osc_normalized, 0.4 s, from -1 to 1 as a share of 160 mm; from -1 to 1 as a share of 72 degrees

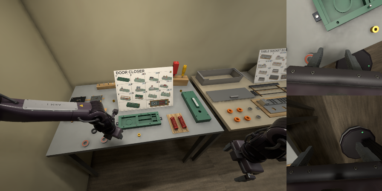R 255 -420 112, 0 0 -100, -98 18 0, 110. L 465 125 52, 19 -9 -98, -45 -89 0, 56. Base. Head -5 44. Camera 137 -9 695, 71 -6 -70, -8 -100 0

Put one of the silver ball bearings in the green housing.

[-0.002, 0.002, 0.001, 0.000, 0.000, 0.000, -1.00, -0.006, 0.325, 0.070, 0.050, 0.101, -0.001, -0.02, 0.000, 0.000, 0.000, 0.000, 0.000]
